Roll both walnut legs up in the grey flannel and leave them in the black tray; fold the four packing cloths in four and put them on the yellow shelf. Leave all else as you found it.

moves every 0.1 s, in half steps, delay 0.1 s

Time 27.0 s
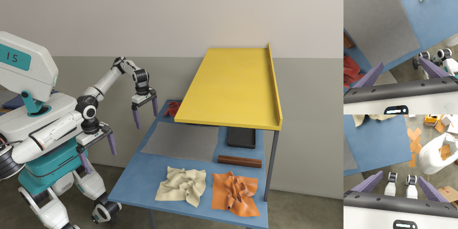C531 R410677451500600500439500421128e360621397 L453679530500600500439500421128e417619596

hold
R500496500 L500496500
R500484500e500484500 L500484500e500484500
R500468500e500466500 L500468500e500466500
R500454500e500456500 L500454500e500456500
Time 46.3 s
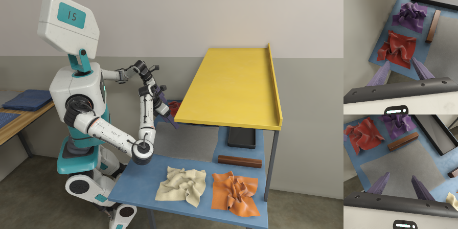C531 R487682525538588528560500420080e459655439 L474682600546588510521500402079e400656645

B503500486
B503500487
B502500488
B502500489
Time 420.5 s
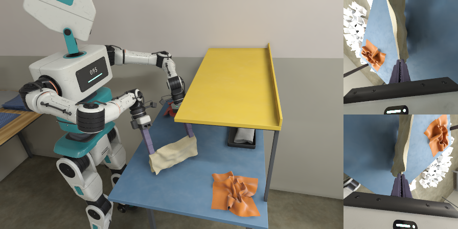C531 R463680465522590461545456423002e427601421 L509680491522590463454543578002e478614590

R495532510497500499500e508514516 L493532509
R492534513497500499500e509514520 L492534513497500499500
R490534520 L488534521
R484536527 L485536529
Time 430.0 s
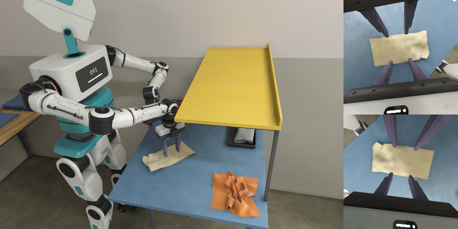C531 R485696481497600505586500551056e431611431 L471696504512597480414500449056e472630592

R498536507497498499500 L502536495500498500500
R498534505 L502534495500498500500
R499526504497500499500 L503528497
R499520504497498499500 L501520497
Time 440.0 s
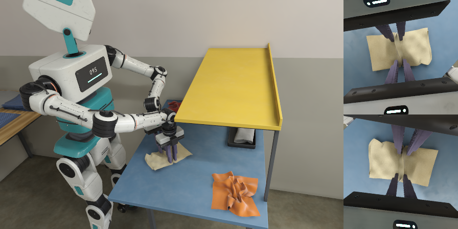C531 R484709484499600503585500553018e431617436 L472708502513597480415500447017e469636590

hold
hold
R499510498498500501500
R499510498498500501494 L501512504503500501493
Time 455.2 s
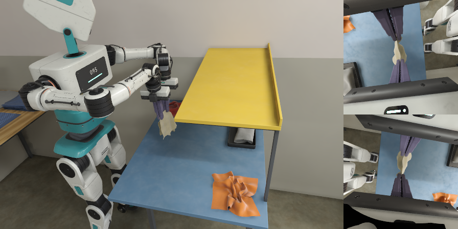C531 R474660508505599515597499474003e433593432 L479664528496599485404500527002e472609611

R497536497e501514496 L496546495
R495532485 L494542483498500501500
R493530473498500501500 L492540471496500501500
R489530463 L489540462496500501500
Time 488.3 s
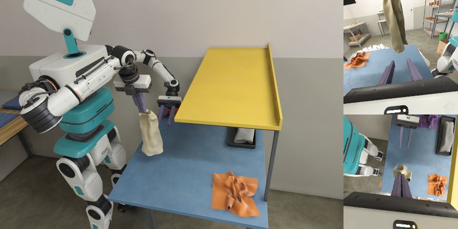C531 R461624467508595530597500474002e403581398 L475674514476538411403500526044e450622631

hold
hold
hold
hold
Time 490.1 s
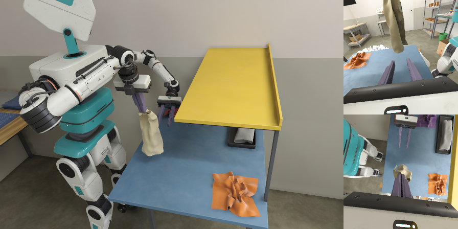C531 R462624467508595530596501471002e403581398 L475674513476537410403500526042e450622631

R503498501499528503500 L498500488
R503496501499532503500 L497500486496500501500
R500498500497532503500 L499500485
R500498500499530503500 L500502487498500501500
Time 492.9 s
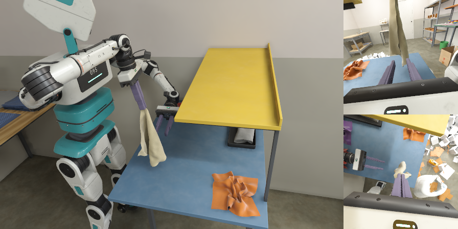C531 R462621467517598497482500402002e406562408 L472675495474525407404499527040e454635620

hold
hold
hold
L500500500498500501500
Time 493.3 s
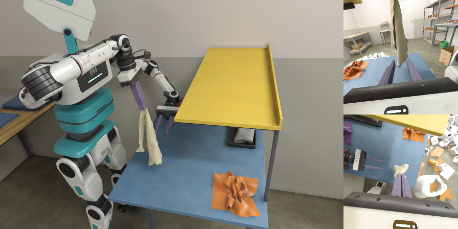C531 R462621467517598497482500402002e406562408 L472675495474525407404499527040e454635620

hold
hold
hold
hold
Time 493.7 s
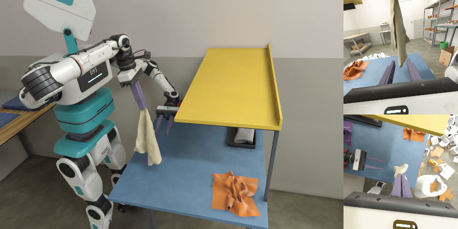C531 R462621467517598497482500402002e406562408 L472675495474524406404499527040e453635620

hold
hold
hold
hold
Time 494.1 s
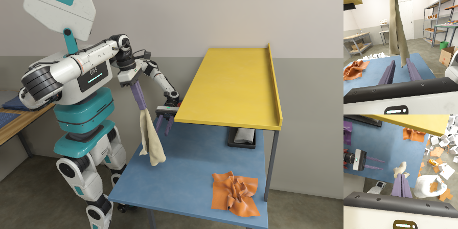C531 R462621467517598497482500402002e406562408 L472675495474524406404499527040e453635620

hold
hold
hold
hold
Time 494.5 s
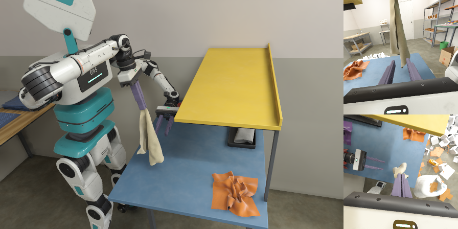C531 R462621467517598497482500402002e406562408 L472675495474524406404499527040e453635620

hold
hold
hold
hold
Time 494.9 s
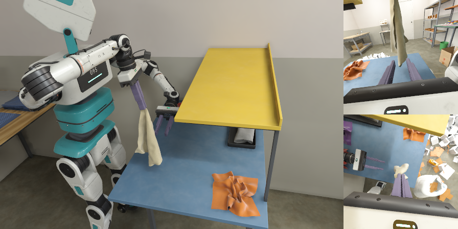C531 R462621467517598497482500402002e406562408 L472675495474524406404499527040e453635620

hold
hold
hold
hold
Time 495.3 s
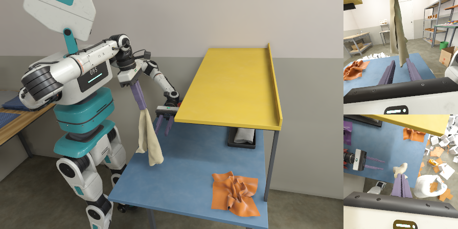C531 R462621467517598497482500402002e406562408 L472675495474524406404499527040e453635620

hold
hold
hold
hold
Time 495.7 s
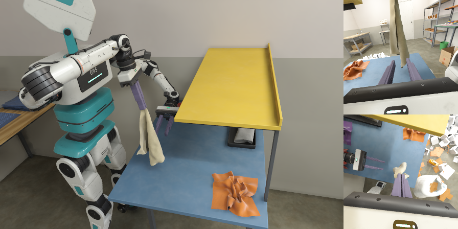C531 R462621467517598497482500402002e406562408 L472675495474524406404499527040e453635620

hold
hold
hold
hold
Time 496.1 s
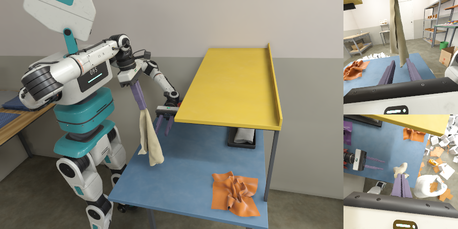C531 R462621467517598497482500402002e406562408 L472675495474524406404499527040e453635620

hold
hold
hold
hold
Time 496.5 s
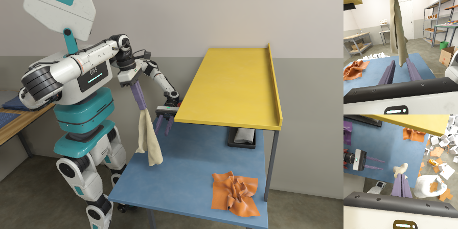C531 R462621467517598497482500402002e406562408 L472675495474524406404499527040e453635620

hold
hold
hold
hold
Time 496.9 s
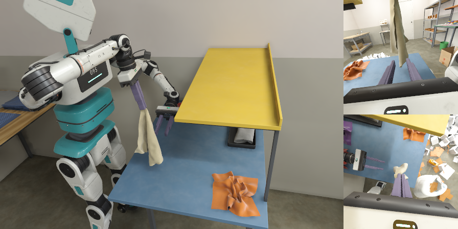C531 R462621467517598497482500402002e406562408 L472675495474524406404499527040e453635620

hold
hold
hold
hold
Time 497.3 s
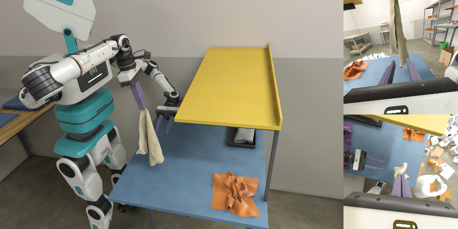C531 R462621467517598497482500402002e406562408 L472675495474524406404499527040e453635620

hold
hold
hold
hold
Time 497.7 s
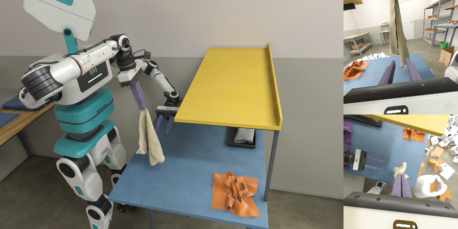C531 R462621467517598497482500402002e406562408 L472675495474524406404499527040e453635620

hold
hold
hold
hold
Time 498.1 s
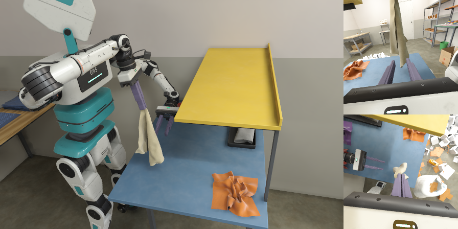C531 R462621467517598497482500402002e406562408 L472675495474524406404499527040e453635620

hold
hold
hold
hold
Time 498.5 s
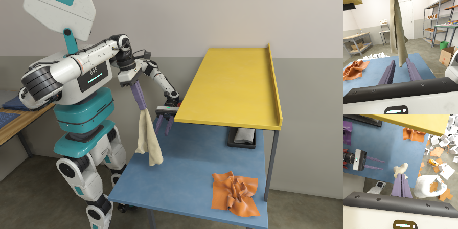C531 R462621467517598497482500402002e406562408 L472675495474524406404499527040e453635620

hold
R500500500500506500500
R500500500501512502500
R500500500503516501500
R499500498503520501500
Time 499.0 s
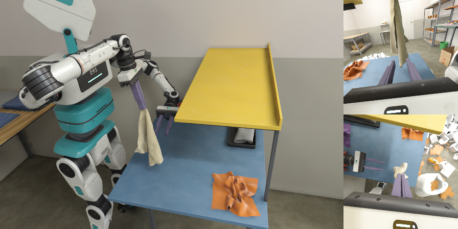C531 R462621467516599497477501403002e406562409 L472675495474524406404499527040e453635620

R499500498503524503500
R500500500505526502500
R502500499505526502500
R499500498503524503500
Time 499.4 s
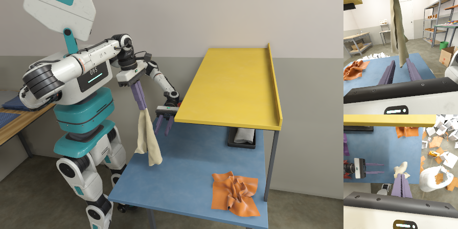C531 R462621467514599497460503409002e407561409 L472675495474524406404499527040e453635620

R499500498503526503500
R500500500503526501500
R500500500503526501500e498490505
R500500500505526502500
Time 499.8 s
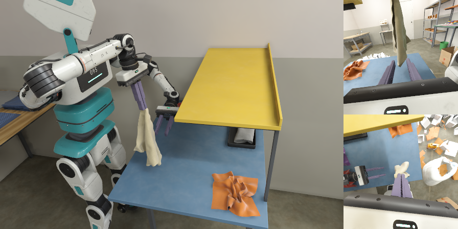C531 R462621466512599496443504418002e407561410 L472675495474524406404499527040e453635620

R502498499505526502500
R501500497503526503500
R499500498503526503500
R500500500505526502500
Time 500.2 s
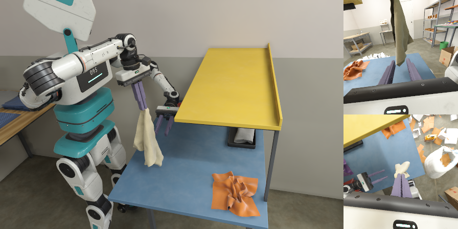C531 R462621466509600497428505431002e407560411 L472675495474524407404499527040e453636620

R500500500504526501500
R499500498503524501500
R500500500503524503500
R500500500503526503500
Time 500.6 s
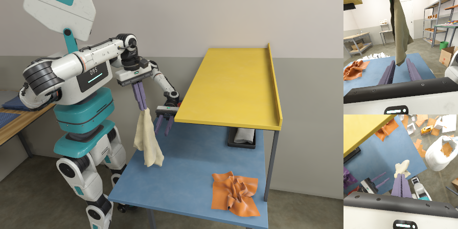C531 R462621466508600498417506444002e407559411 L472675495474524407404499527040e453636620

R502500499503526503500e497492503
R502500499505526502500
R500500500505526502500
R499500498503526503500
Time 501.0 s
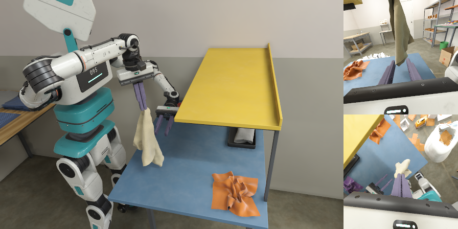C531 R462621466505600501407505464002e407558412 L472675495474524406404499527040e453636620

R501500497503526503500
R500500500503526501500
R500500500503526501500
R500500500505526502500
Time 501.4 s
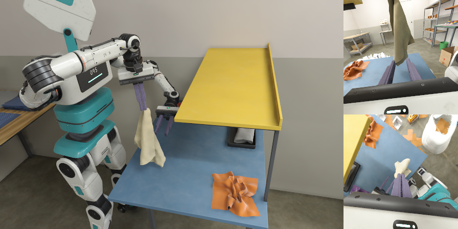C531 R462621466504600502401504483002e407558412 L472675495474524406404499527040e453636620

R500500500505526502500
R502500499503526503500
R502498499503526503500
R500500500503524503500e496492501
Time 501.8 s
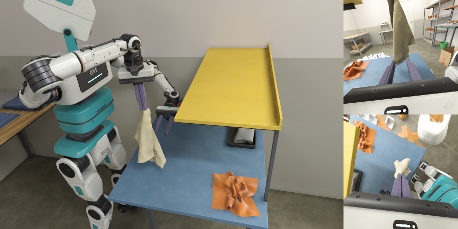C531 R462621466502600504400502503002e406558411 L472675495474524407404499527040e453636620

R500500500503522501500
R500500500503520501500
R500500500503516501500
R502500499503512501500
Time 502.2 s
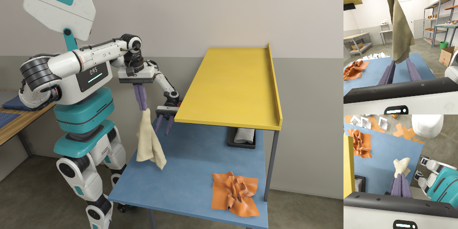C531 R462621466501600506402500519002e406557411 L472675495474524406404499527040e453635620

hold
hold
hold
hold
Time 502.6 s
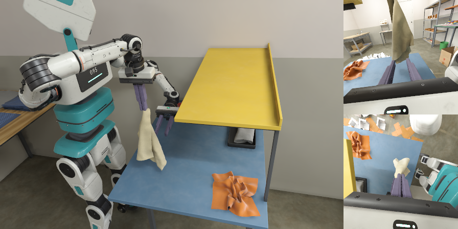C531 R463621466501600507403500523002e405557411 L472675495474524406404499527040e453635620

hold
hold
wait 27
L492498496499498498500
L483494493499496498500
